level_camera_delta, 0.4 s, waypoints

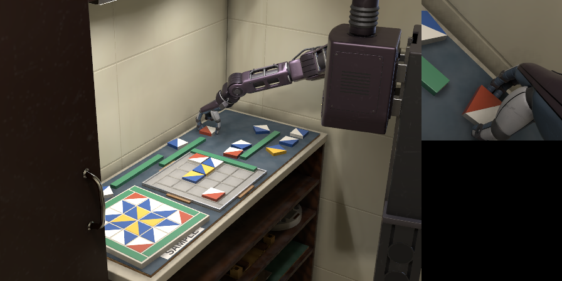R 1 911 2006, -1 100 1, -87 -1 50, 47, tips 12 8 105, 20 68 106, 5 68 105, -8 34 55, -18 33 50. Base. Camera 933, 0 43 90, 100 -1 0

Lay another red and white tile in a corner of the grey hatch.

R500499500500500500481t501525496i499487498m499486497r500500497l501500497 B500500500
